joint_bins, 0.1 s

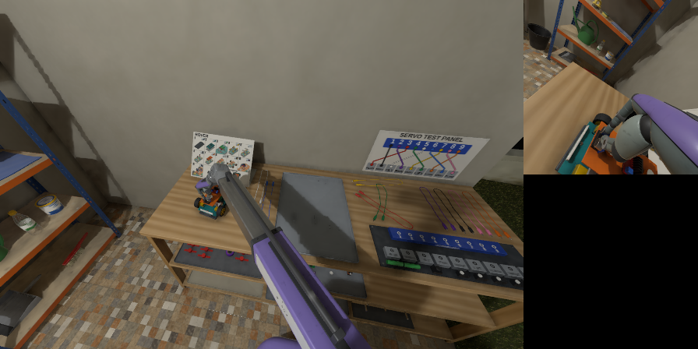R joints -38 86 289 26 -58 -47, 665 588 937, 0 0 -100, 23 97 0, 0, tips 15 38 122, 17 58 121, 6 36 87, -8 31 78, -18 32 71. Torso joints 691. Base. Camera 38 187 1680, 75 13 -65, 17 -99 0

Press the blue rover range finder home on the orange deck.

128 127 128 128 128 128 0 128 128 128 128 128 128 128 128 128 128 128 128 128 128 128 128 128 128 128
